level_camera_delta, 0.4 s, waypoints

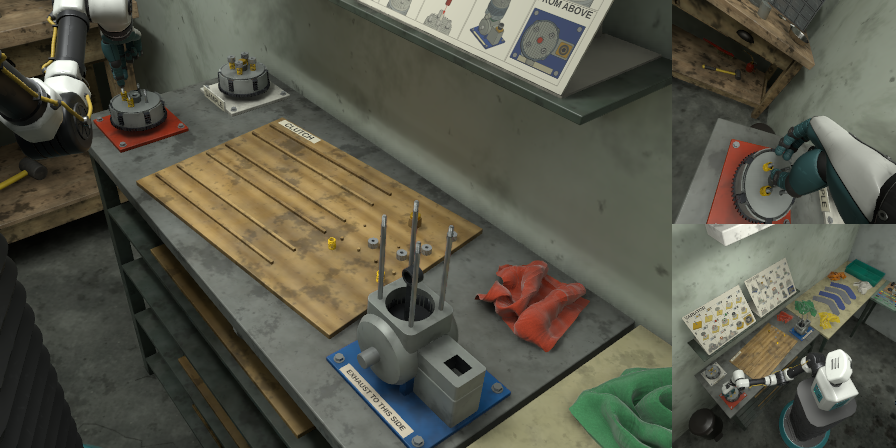R -457 639 1334, 0 100 0, -27 0 96, 19, tips 15 30 124, 23 63 125, 7 64 126, -10 40 66, -21 39 59. Base. Camera 759, 0 61 79, 100 0 0

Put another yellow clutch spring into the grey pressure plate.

R522500477500519500504t500498500i500502500m500502500r500500499l500500500 B500500500
